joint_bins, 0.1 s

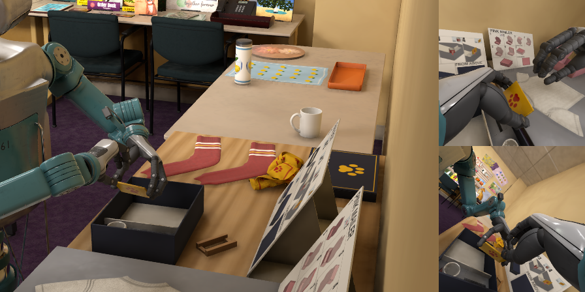R joints 66 44 -50 102 125 -53 -55, 481 -53 244, 0 64 -77, 1 77 64, 24, tips 15 28 124, 21 66 125, 4 66 125. L joints 43 28 -39 127 36 -69 78, 484 9 182, 0 -76 -65, -100 0 -1, 81, tips 15 0 124, 21 -95 126, 4 -96 125. Torso joints 242. Base. Camera 1230 -1196 865, -37 85 -38, 91 41 2

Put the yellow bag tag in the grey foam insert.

128 128 128 128 128 128 128 62 128 128 128 128 128 128 128 128 128 128 128 128 128 128 128 128 175 128 128 128 128 128 128 128 128 128 128 128 128 128
